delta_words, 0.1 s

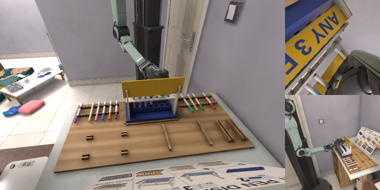R 37 315 466, -41 -27 -87, 91 -8 -40, 0, tips 19 45 149, 21 70 150, 8 54 78, -13 50 69. Base. Camera 489, -1 62 79, 100 1 0

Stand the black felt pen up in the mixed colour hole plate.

R down 21 tipaway 0t500504499i500496499m500500500r500500500 B500500500
